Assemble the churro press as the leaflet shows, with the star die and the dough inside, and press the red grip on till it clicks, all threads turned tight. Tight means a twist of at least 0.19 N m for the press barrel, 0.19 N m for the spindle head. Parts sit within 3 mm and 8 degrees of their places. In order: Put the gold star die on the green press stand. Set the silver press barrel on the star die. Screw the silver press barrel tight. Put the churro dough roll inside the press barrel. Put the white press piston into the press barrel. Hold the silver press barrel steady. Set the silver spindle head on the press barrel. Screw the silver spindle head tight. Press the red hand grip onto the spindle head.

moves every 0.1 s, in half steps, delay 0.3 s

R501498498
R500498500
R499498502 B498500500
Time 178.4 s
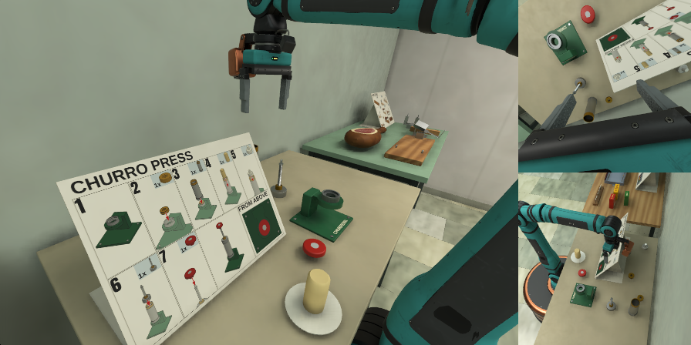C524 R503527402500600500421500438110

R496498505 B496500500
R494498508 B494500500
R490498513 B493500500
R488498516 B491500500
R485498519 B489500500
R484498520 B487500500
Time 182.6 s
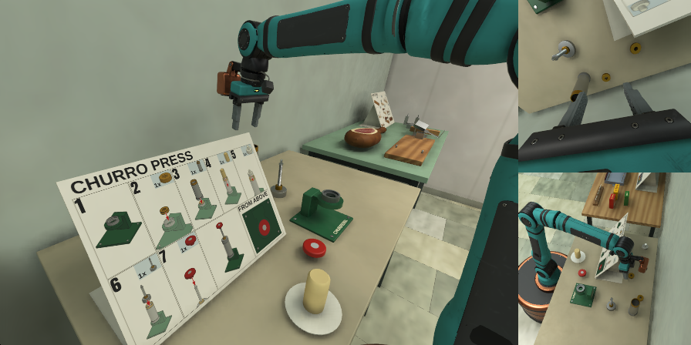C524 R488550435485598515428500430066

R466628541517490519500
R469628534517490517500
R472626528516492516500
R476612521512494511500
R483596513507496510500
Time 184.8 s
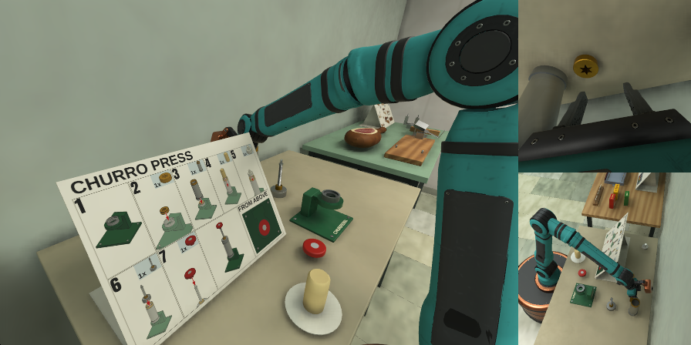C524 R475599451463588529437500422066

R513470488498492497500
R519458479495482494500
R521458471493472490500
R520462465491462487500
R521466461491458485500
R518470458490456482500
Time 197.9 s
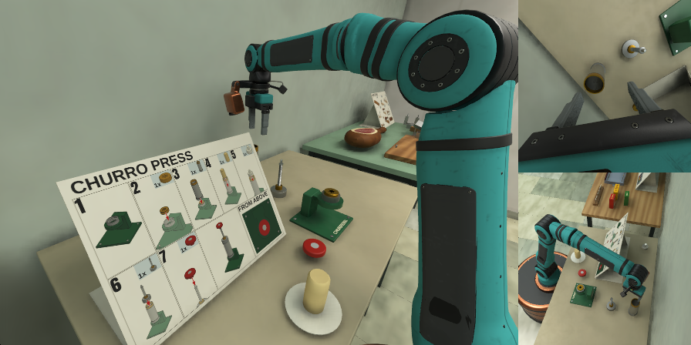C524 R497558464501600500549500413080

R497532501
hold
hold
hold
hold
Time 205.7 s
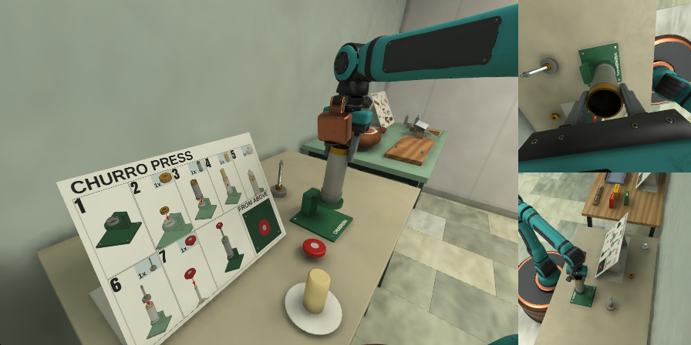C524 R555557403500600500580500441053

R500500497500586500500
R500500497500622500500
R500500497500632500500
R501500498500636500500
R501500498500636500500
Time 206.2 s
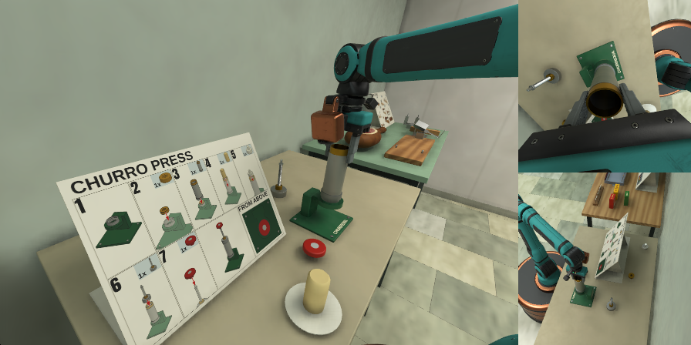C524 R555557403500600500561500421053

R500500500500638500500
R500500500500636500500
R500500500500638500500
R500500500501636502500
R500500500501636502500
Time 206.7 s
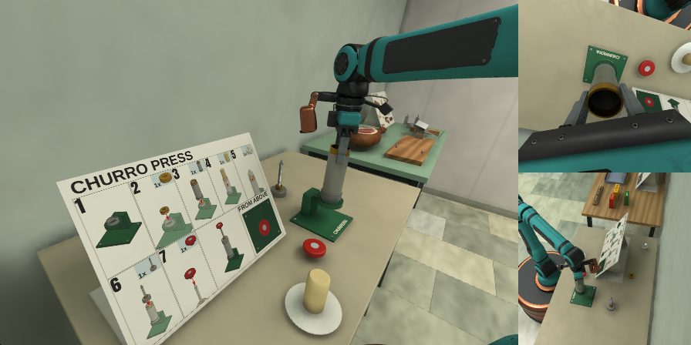C524 R555557402501600500470500405053

R500500500501636501500
R500500500502638501500
R500500500502638501500
R500500500502638500500
R500500500502636500500
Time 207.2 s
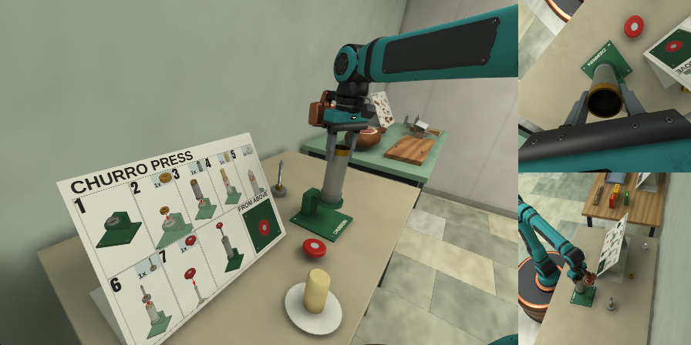C524 R555557402500600499405500470053

R500500500502636500500
R502500499500636500500
R502500499500636500500
R501500499500636500500
R503500500500636500500
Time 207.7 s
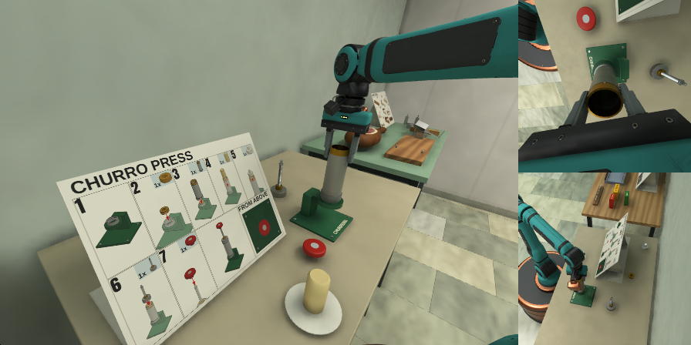C524 R555558402500600500428500569053

R502500501500638500500
R502500500500638500500
R502500500500638500500
R502500500500636500500
R502500499500630500500
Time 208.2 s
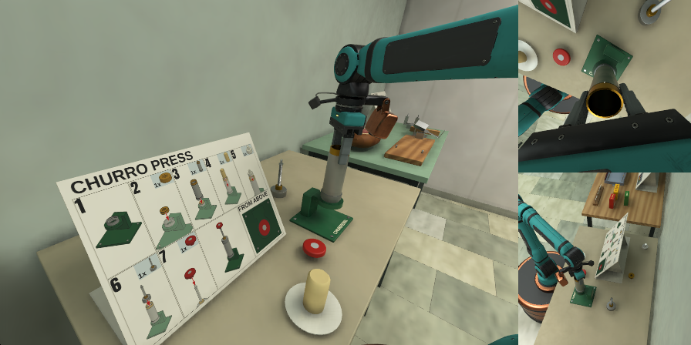C524 R555558403500600500507500600053

R502500499500594500500
hold
R501500498
hold
hold
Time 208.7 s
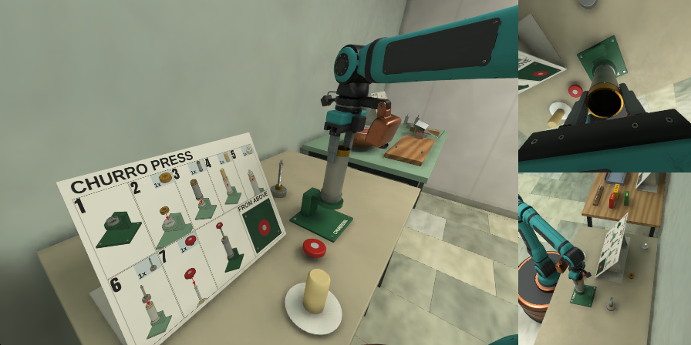C524 R555558403500600500582500558053

hold
R501502498500500500511
hold
hold
hold
R501498498500476500500
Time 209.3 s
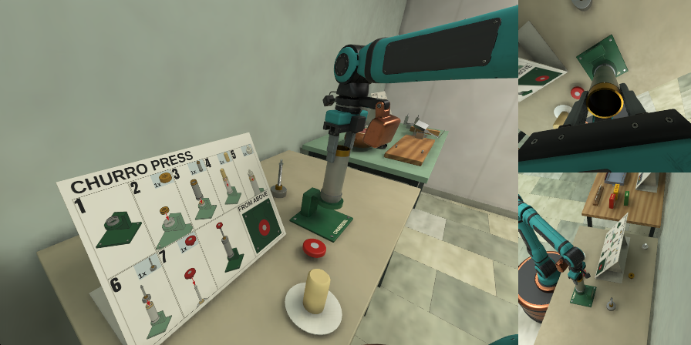C524 R555558403500600500583500556063

R501498498500432500500
R501498498500390500500
R501498498500366500500
R500498497500358500500
R501496497500358500500
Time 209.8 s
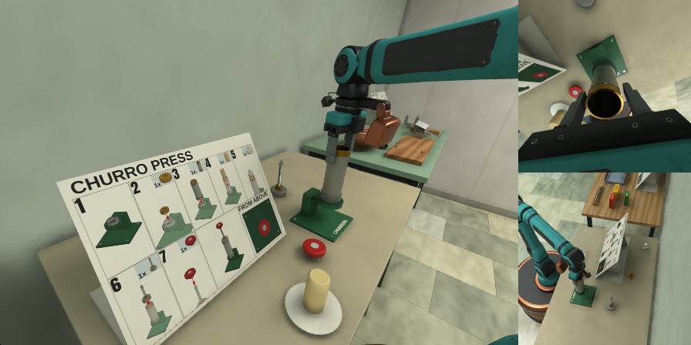C524 R555558403500600500570500572064

R501496498500356500500
R502496498500356500500
R500498498502356500500
R501498498502356501500
R501498498502356501500
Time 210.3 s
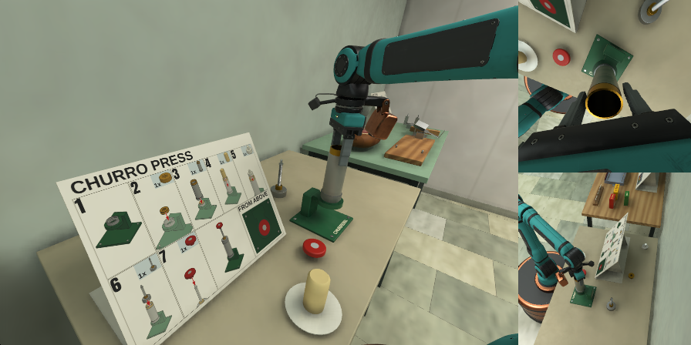C524 R555558403500600499478501597064

R501498499500356500500
R502498499500356500500
R501498497500356500500
R502496498500356502500
R500496498500356502500
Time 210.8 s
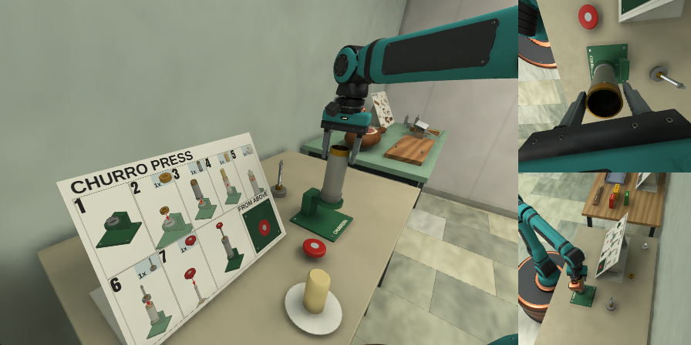C524 R555558403500600500409500541064

R500498498500356500500
R501498498500358500500
R501498498500358500500
R501498499500356500500
R502498499500356500500
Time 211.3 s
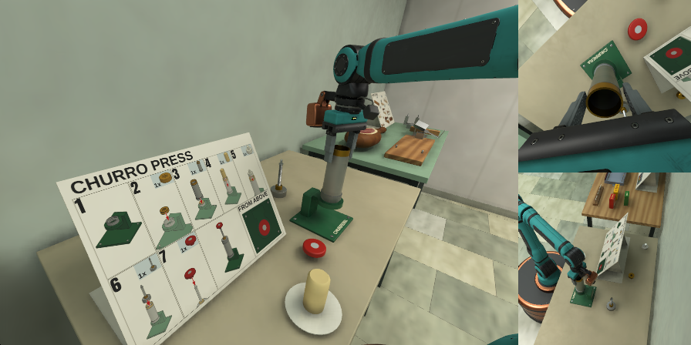C524 R555558403501600500423500436064

R502498499500356500500
R502498498498356500500
R500498498498356500500
R500498498498356500500
R500496500500356500500
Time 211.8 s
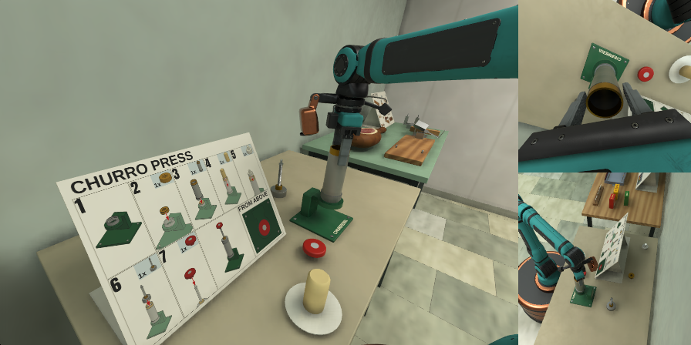C524 R555558403501600501514501401064

R501496498500356500500
R502496499500356500500
R501498497500380500500
R499498498500424500500
hold
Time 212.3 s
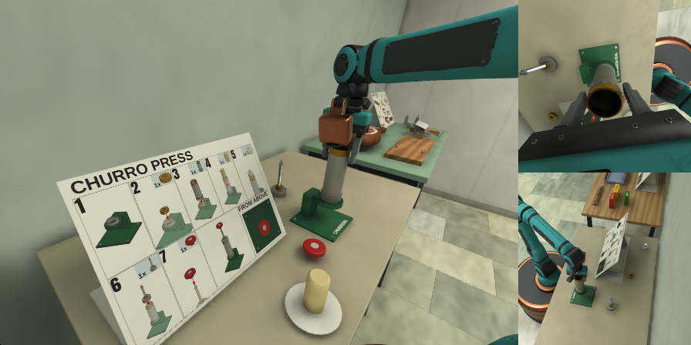C524 R555558403500600500588500452064

hold
R502498498500498500460
R502498498500500500460
R502498498500500500460
hold
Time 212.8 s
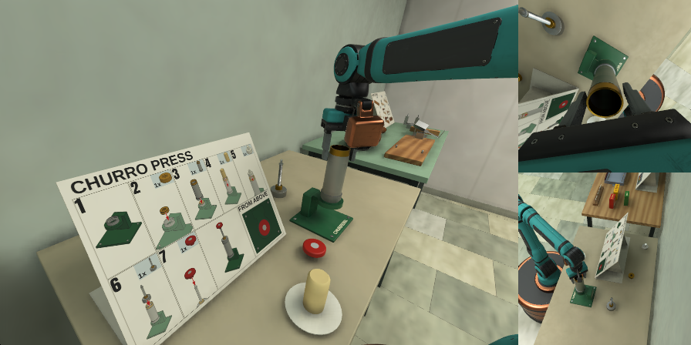C524 R555558403500600500600500504064

hold
R500498498500502500460
R500498498500502500490
R500498498500500500490
R500498498500524500490
R500498498500568500500
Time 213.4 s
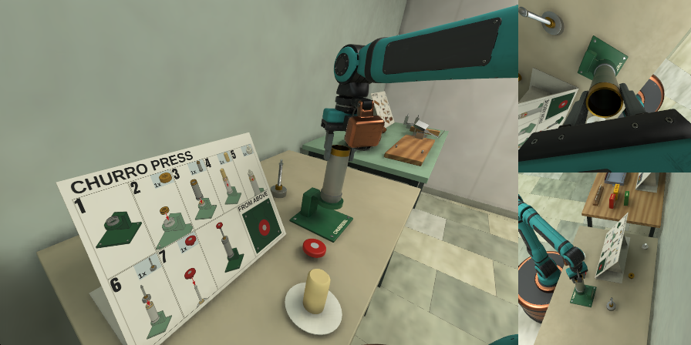C524 R555558403500600500600500503054

R500500500500610500500
R500500500500634500500
R502500499500640500500
R502500499500642500500
R502500499500644500500
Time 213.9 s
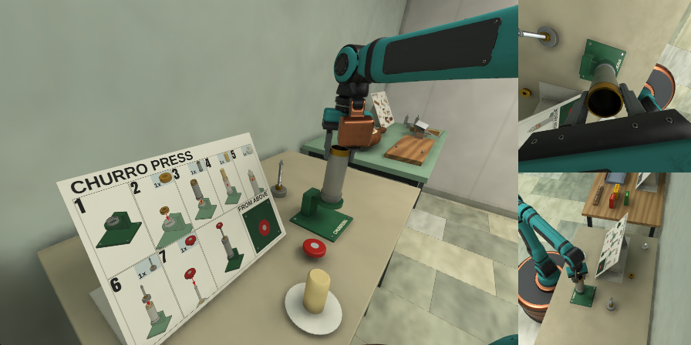C524 R555558403500600500597500474054

R501500498500644500500
R501500498500644500500
R501500498500644500500
R500500498500644500500
R500500500500644500500
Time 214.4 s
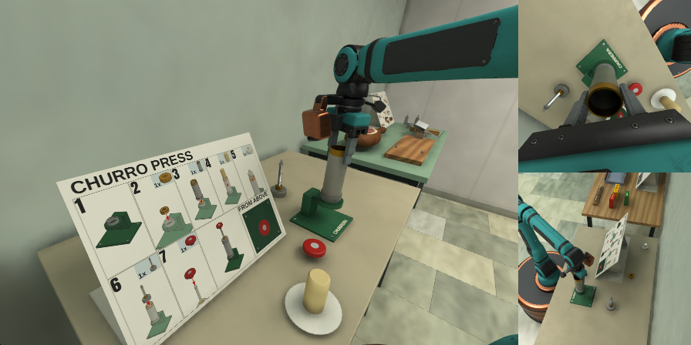C524 R555558403500600500520500402054

R500500500500644500500
R500500500500644500500
R500500500500644500500
R501500498500644500500
R501500498500644500500
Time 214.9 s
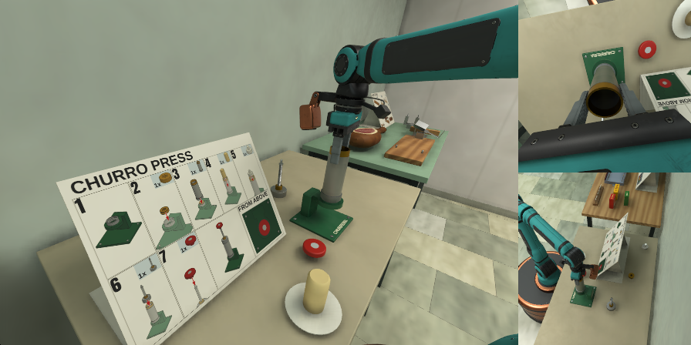C524 R555558402500600500427500432054

R500500500500644500500
R500500500500644500500
R500500500500644500500
R500500500500644500500
R502500499500644500500
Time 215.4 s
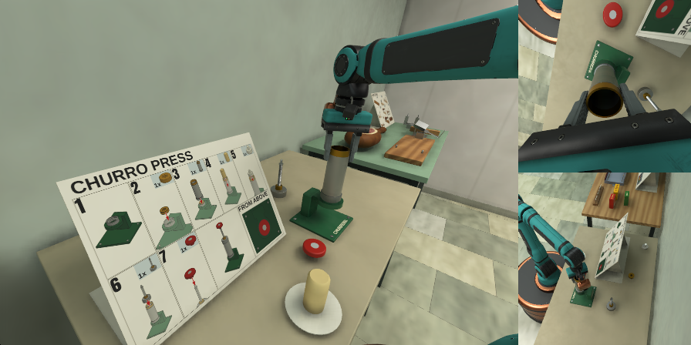C524 R555558402500600500401500517054

R501500499500644500500
R501500498500644500500
R501500498500642500500
R500500500500642500500
R500500500500644500500
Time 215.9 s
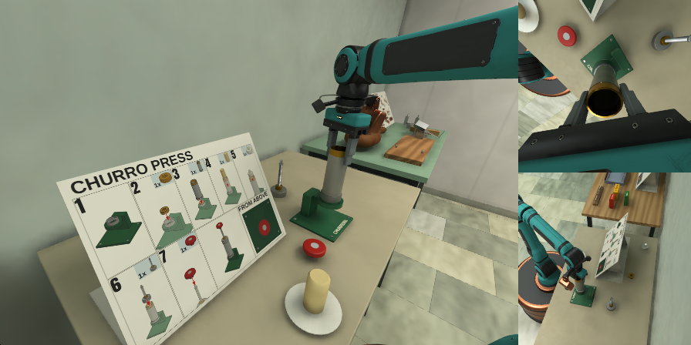C524 R555558402500600500473500596054

R502500500500644500500
R502500499500620500500
R502500499500576500500
hold
hold
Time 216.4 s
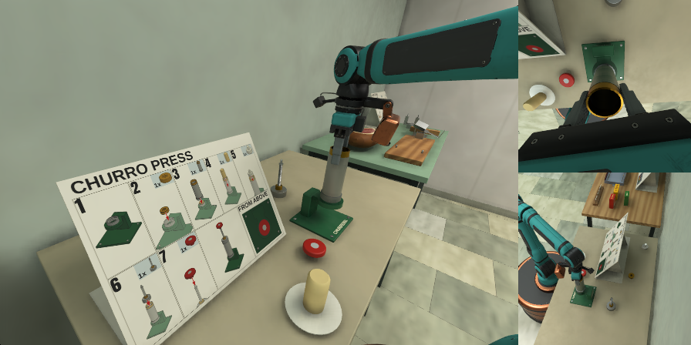C524 R555558403500600500560500580054

hold
hold
R501498498500500500510
hold
hold
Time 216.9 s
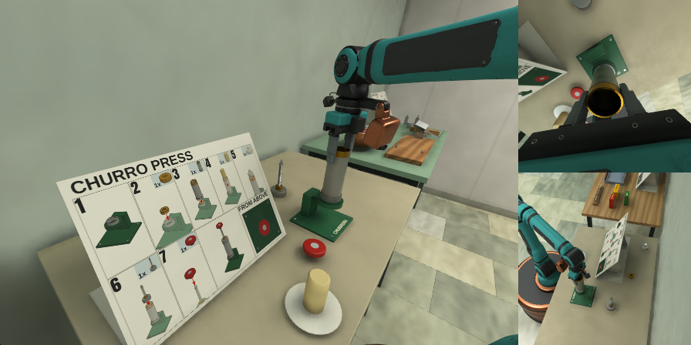C524 R555558403500600500583500556054

hold
R501498498500492500500
R501498498500454500500
R501498498500410500500
R501498498500376500500
R501498499500362500500
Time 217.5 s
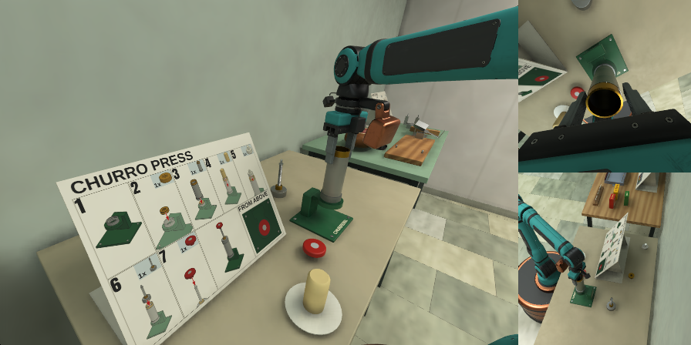C524 R555558403500600500582500557064

R501498497500358500500
R499498498500356500500
R500498498500356500500
R500498498502356500500
R500498498502356500500
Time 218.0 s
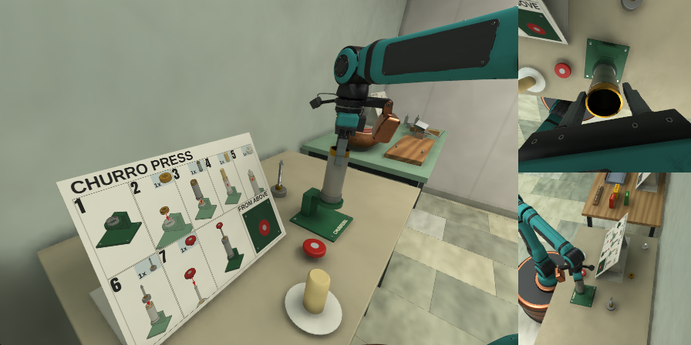C524 R555558403500600499508501600064

R501498498502356501500
R501498498500356500500
R501498499500356500500
R502498499500356500500
R501498497501356502500
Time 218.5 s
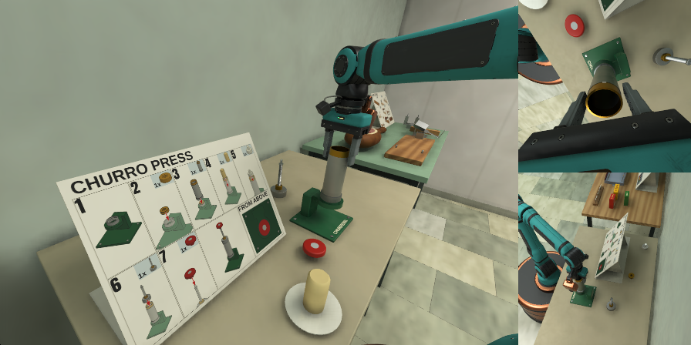C524 R555558403500600500426500567064

R502498498500356502500
R502498498500356502500
R501498498500356500500
R501498498500356500500
R501498498500356500500
